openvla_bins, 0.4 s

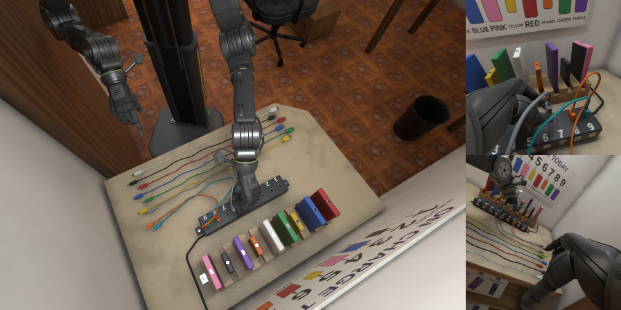R -271 -100 727, 20 60 77, 25 73 -63, 60, tips 13 -11 103, 13 88 104, 5 36 63, -9 33 56, -18 33 50. L 4 143 680, -45 67 59, -61 -71 34, 3, tips 12 -30 106, 12 -53 107, 6 -38 53, -8 -36 47, -18 -35 43. Base. Camera 759, 1 -43 -90

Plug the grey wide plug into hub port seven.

128 128 128 128 128 128 191 128 128 128 128 128 128 128 128 128 128 128 128 128 128 128 182 99 132 154 168 113 0 128 125 127 129 131 126 128 128 129 128 128 128 128 128 129 128 128 128
